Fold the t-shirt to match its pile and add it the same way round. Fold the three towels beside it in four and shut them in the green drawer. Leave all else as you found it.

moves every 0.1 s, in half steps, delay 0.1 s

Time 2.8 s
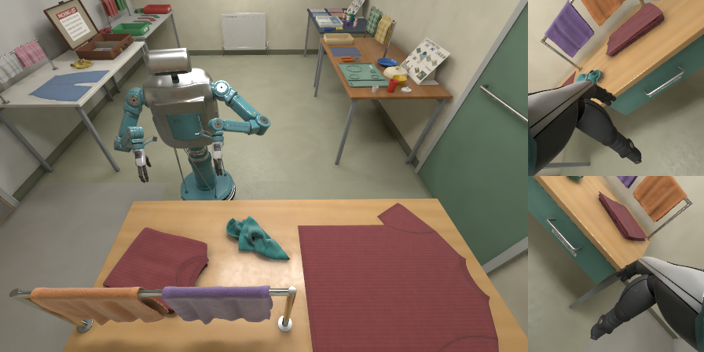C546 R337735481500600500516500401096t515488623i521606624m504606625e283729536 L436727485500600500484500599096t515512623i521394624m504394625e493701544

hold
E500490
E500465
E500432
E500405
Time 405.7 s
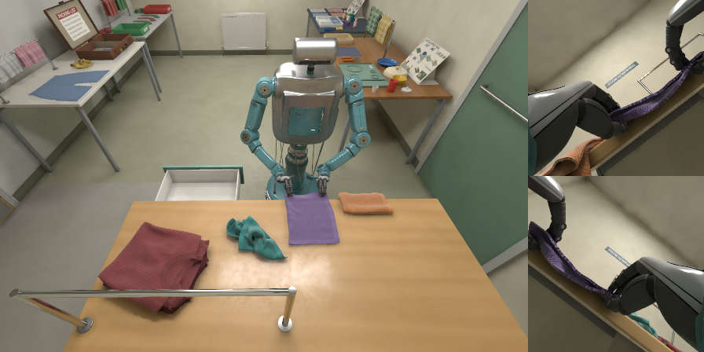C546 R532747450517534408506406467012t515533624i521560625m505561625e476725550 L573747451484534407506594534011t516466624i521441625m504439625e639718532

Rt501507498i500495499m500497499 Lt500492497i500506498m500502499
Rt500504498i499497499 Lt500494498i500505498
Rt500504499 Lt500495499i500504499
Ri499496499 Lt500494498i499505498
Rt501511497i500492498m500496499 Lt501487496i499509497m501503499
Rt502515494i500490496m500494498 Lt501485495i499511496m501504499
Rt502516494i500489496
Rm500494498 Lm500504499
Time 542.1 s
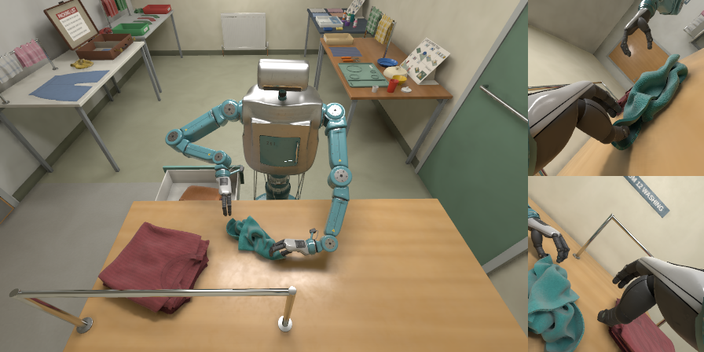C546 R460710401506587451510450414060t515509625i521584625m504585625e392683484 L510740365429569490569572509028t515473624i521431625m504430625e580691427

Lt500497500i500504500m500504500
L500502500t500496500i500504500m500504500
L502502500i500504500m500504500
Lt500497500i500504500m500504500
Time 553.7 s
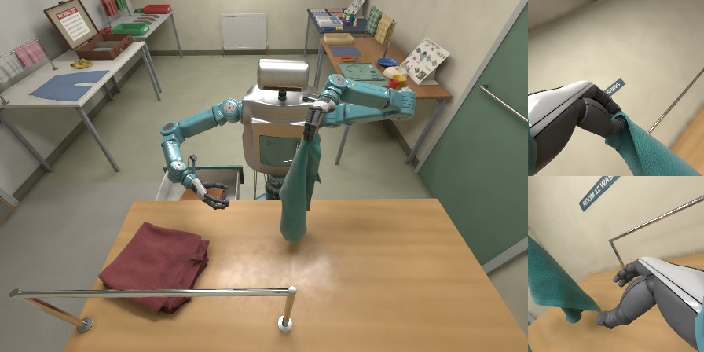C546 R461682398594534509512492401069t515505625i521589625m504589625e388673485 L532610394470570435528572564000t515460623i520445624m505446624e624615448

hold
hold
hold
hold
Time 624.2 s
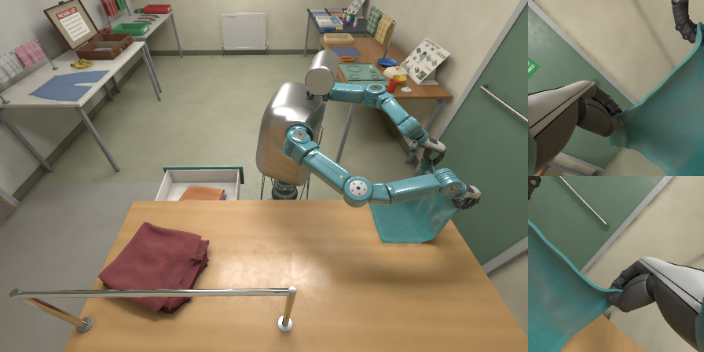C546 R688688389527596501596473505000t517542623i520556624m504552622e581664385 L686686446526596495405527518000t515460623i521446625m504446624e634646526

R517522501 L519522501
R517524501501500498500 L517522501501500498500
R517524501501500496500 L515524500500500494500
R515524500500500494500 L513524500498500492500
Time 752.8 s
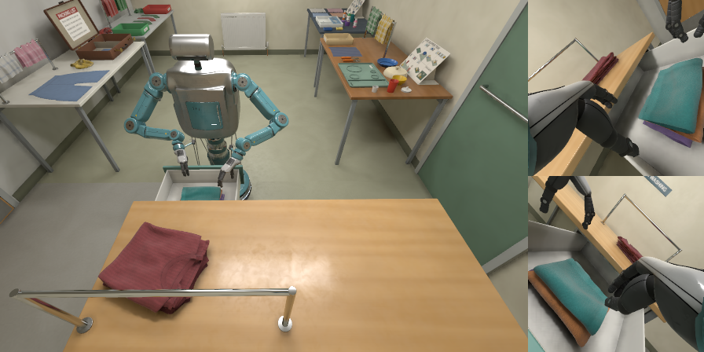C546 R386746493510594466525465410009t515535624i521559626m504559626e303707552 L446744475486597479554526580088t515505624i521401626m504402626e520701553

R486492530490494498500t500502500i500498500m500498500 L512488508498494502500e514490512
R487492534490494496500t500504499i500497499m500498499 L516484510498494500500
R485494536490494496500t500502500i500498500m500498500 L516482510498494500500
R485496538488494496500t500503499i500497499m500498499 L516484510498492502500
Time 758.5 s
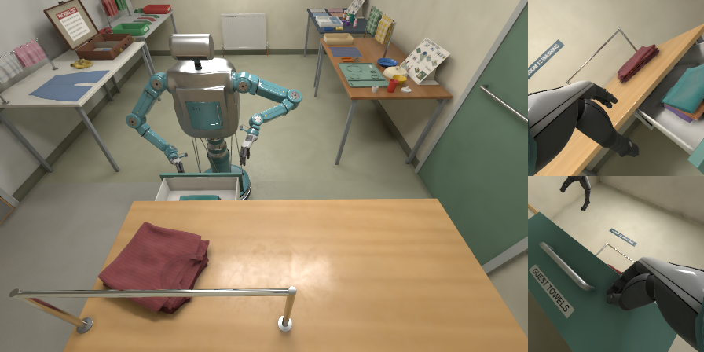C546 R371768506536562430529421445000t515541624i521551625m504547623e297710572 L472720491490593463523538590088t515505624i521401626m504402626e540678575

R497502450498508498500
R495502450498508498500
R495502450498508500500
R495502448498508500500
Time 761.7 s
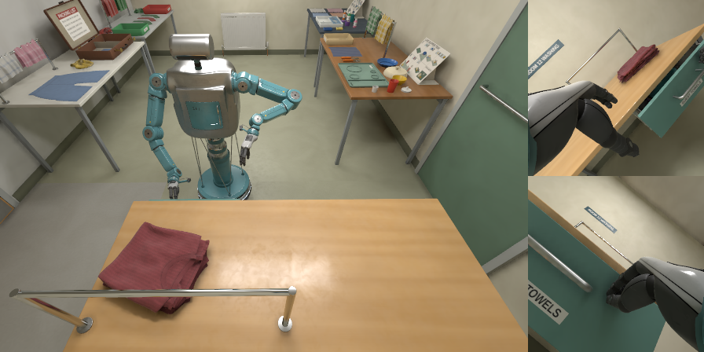C546 R372769456517550415510414451000t515539624i521549625m505547623e328719550 L472720491490593463523538590088t515505624i521401626m504402626e540678575

hold
R496498486t500504499i500502500
R496500482
R496500478i501503500
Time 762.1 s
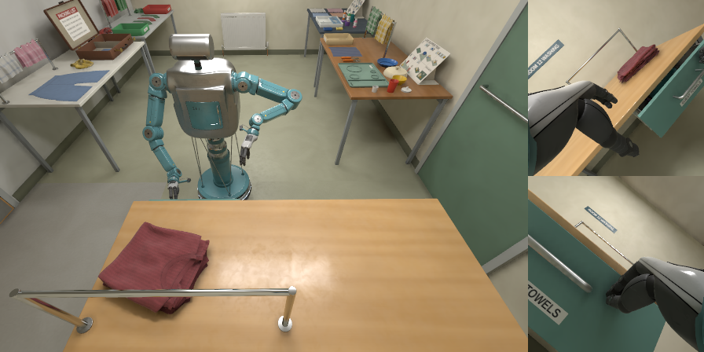C546 R372769455517550415510413451000t514538624i521547625m505546623e328719549 L472720491490593463523538590088t515505624i521401626m504402626e540678575

R496500478
R496500480t500504498
R496500480i501504500
R496500480i501504500
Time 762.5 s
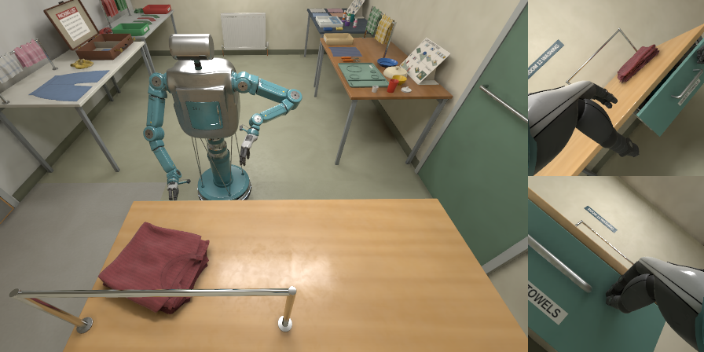C546 R372769453517550415510413451000t514538624i521547625m505546622e330718548 L472720491490593463523538590088t515505624i521401626m504402626e540678575

R496500478i501504500
R496500478t500504499
R496500480
R496500480i500504500
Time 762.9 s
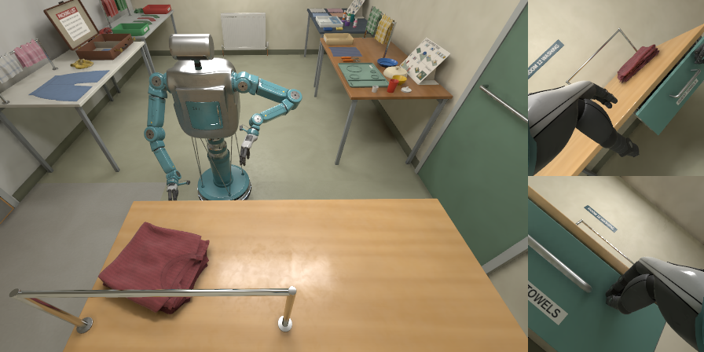C546 R372769451517550415510413451000t514538623i521547625m505546622e331718546 L472720491490593463523538590088t515505624i521401626m504402626e540678575

R496500480i500504501
R496500480
R496500480
R496500480i501505500
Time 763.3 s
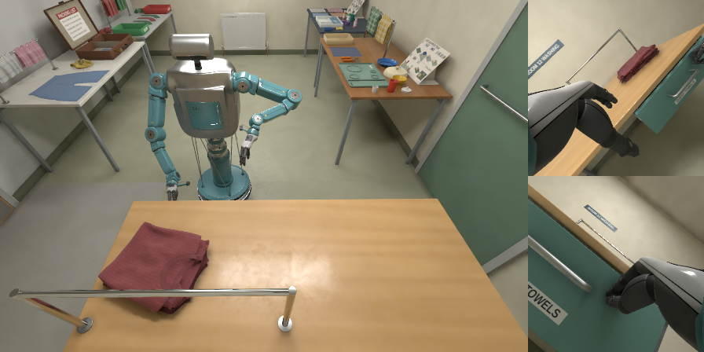C546 R372769449517550415510413451000t514538624i521547625m505546622e333717545 L472720491490593463523538590088t515505624i521401626m504402626e540678575

R494500482
R496500484t500503499i501504500
R496500484
R496500482
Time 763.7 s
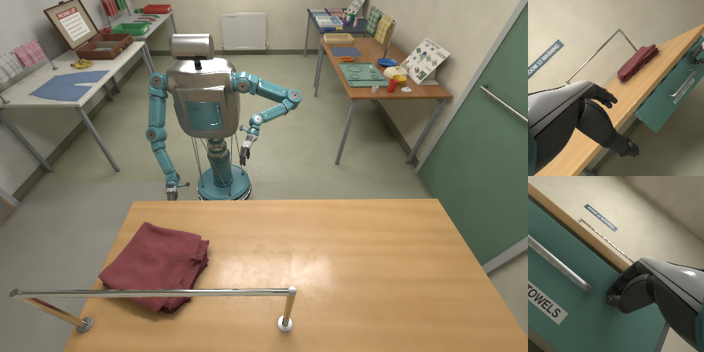C546 R372769447517550415510413451000t515539623i522550624m505546623e336717543 L472720491490593463523538590088t515505624i521401626m504402626e540678575

R496500484
R496500484
R496500486i500501501
R496500486
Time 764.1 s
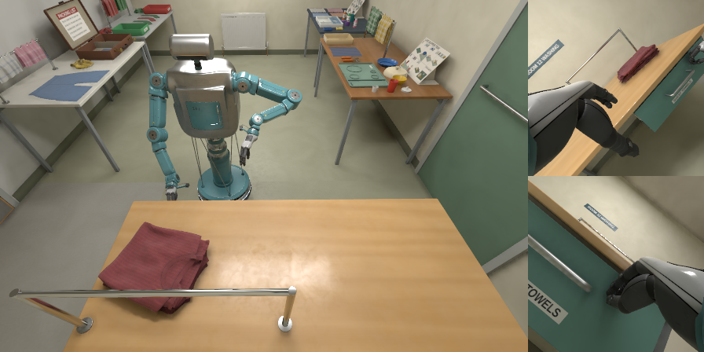C546 R372769445517550415510414451000t515539623i522550624m505547623e338716542 L472720491490593463523538590088t515505624i521401626m504402626e540678575

R496498486t499502499
R496498486
R496498486i500501500
R496500484
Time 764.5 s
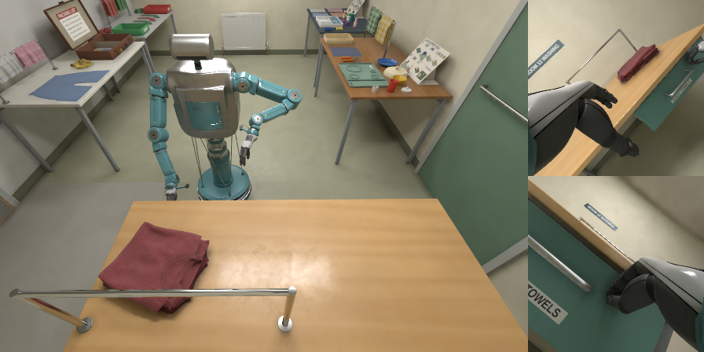C546 R372769444517550415510413451000t515539623i522549624m505546623e339716541 L472720491490593463523538590088t515505624i521401626m504402626e540678575

R496500482
R500502498i500502501
R498502500
R498500496
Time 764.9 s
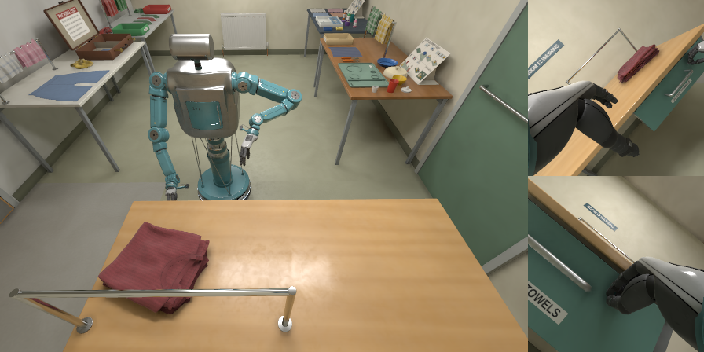C546 R372769444516550415510413451000t514539623i522550624m505547623e339716541 L472720490490593463523538590088t515505624i521401626m504402626e540678575

hold
Ri499500500
Rt499503500
R498498496i500499500
R496498502
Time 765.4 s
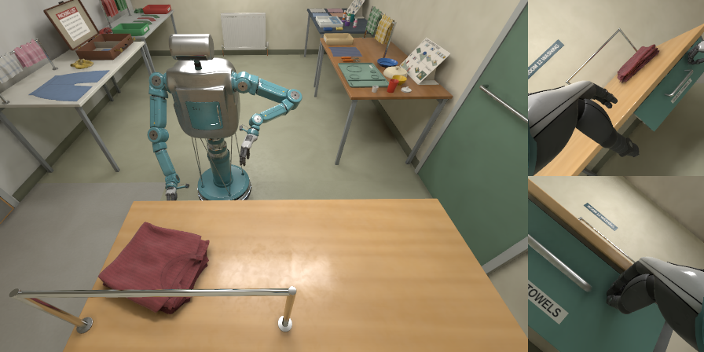C546 R372769444516550415510414451000t514539623i521550625m505547623e339716541 L472720490490593463523538590088t515505624i521401626m504402626e540678575

R496498510i500499500
R498500520500502500500
R498500528
R499500534
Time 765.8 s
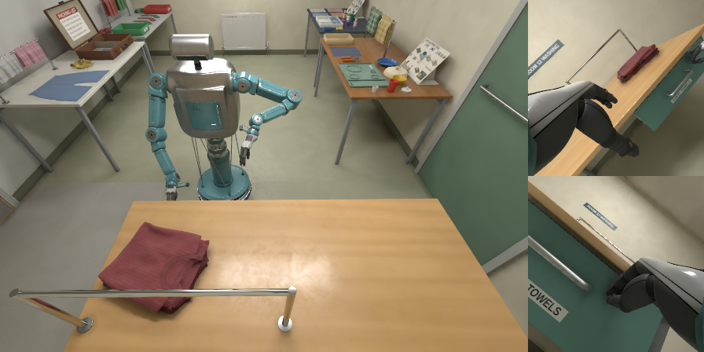C546 R372769447516550415510414451000t514540623i521551625m504550625e335717543 L472720490490593463523538590088t515505624i521401626m504402626e540678575

R497498536
R497498536502500500500t500500499i500500499m500502500
R495496536504500500500t500497500i500503500m500504500
R495492536506498500500t500492500i500510501m500509500
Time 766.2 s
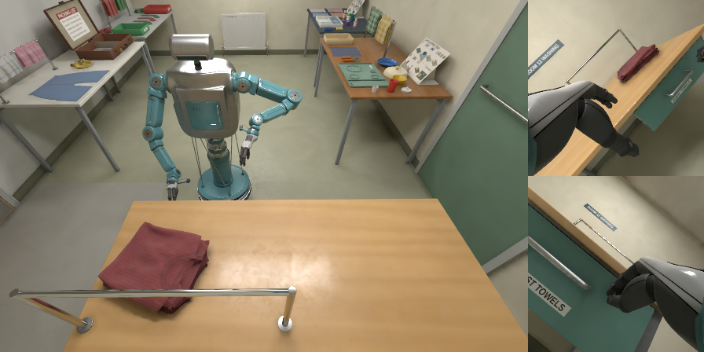C546 R371768456515552416509414449000t514539623i521551625m504552625e326719551 L472720490490593463523538590088t515505624i521401626m504402626e540678575

R493490536506496500500t500494501i500506501m500506501
R491488536506498502500t501492501i500509500m500508501
R491488534506498502500t501496501i500504500m500504501
R491488534t501494500i500507500m500507500
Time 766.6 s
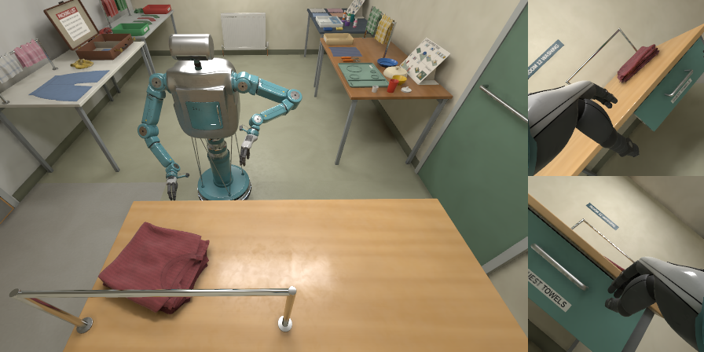C546 R369766463516555418511417446012t514532624i521559625m504560625e318718555 L472720490490593463523538590088t515505624i521401626m504402626e540678575

R490486530504498500500t500498500i500503500m500503500
R490484530506498500500t500495500i500506500m500506500
R488482528508498502500t500498500i500502500m500502500
R490482528510498502500t501494500i500506500m500506500
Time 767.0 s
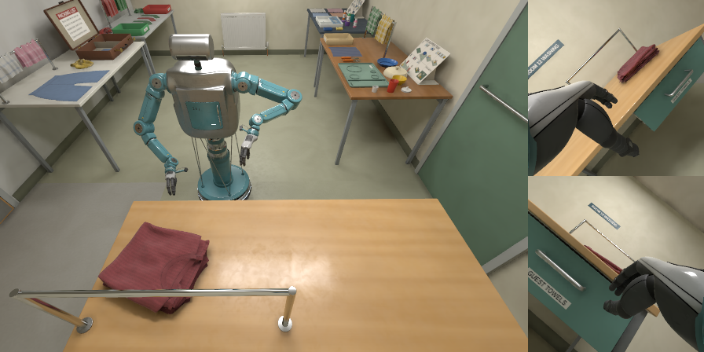C546 R367763471517560422513420442024t514527624i521566625m504566626e309715562 L472720490490593463523538590088t515505624i521401626m504402626e540678575

R490480526510498502500t501498500i500502500m500502500
R488478524510498502500t501494500i500507500m500507500
R488474524510498504500t500498500i500502500m500502500
R488474524512498504500t500493500i500507500m500507500
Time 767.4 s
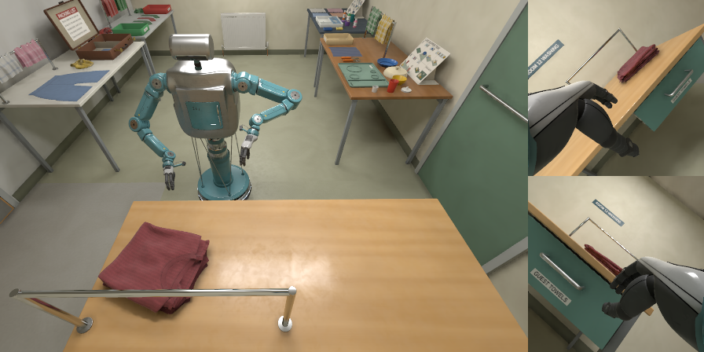C546 R365759475517565426514424436032t515523624i521571626m504571626e303713565 L472720490490593463523538590088t515505624i521401626m504402626e540678575

R488472524512498502500t500498500i500502500m500502500
R486470522510498502500t500493500i500507500m500507500
R486470520510498502500t500498501i500502500m500501500
R486470518510500502500t500493501i500507500m500506500
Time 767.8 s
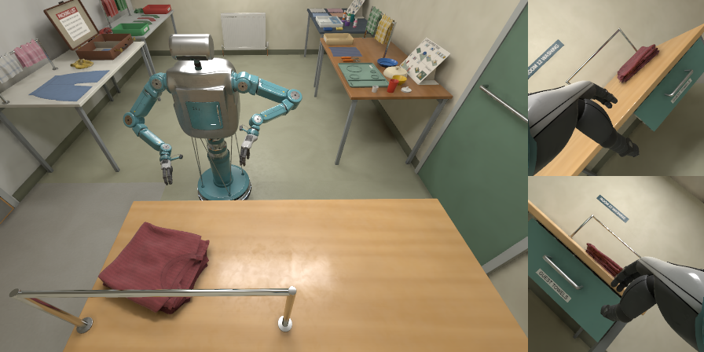C546 R362752482517572433517431430045t515517624i521577626m504577626e294705569 L472720490490593463523538590088t515505624i521401626m504402626e540678575

R486468518510500504500t500498500i500501500m500501500
R486468516510498504500t500494500i500506500m500507500
R486470514512498502500t500499500i500501500m500501500e472462494
R486470512512498502500t500494500i500506500m500506500e474460492
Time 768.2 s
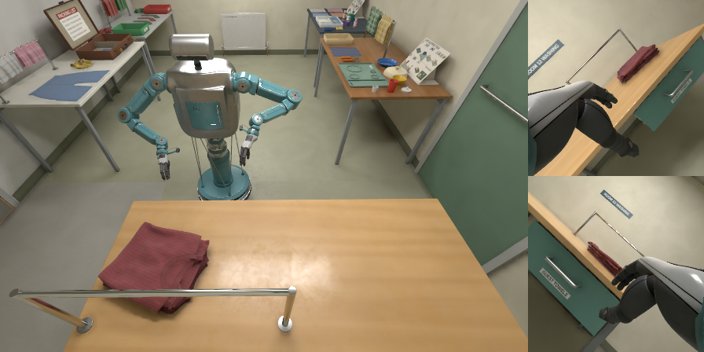C546 R359745485515578439519437424054t515513625i521581626m504582626e288698569 L472720490490593463523538590088t515505624i521401626m504402626e540678575

R486470512510498502500t500498500i500502500m500501500
R486468510510500502500t500493500i500507500m500507500
R486468510510500504500t500498500i500502500m500502500
R484468508510500504500t500493500i500507500m500507500
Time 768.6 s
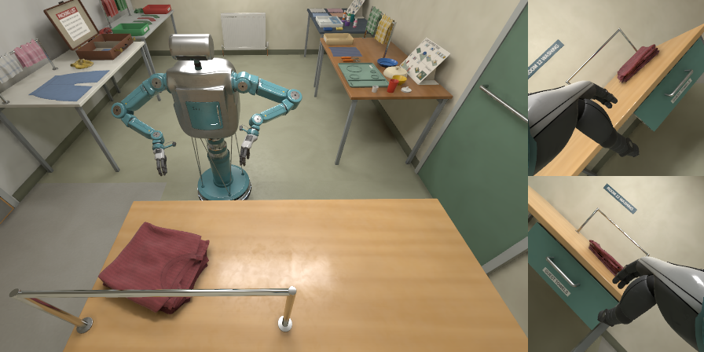C546 R356739488514583446521444420064t515508625i521587626m504586626e283690569 L472720490490593463523538590088t515505624i521401626m504402626e540678575

R484468508510498502500t500497500i500503500m500503500
R484466508512498502500t500492500i500508500m500508500
R484466506512500504500t500496500i500503500m500504500
R486468504510500504500t500492500i500507500m500508500
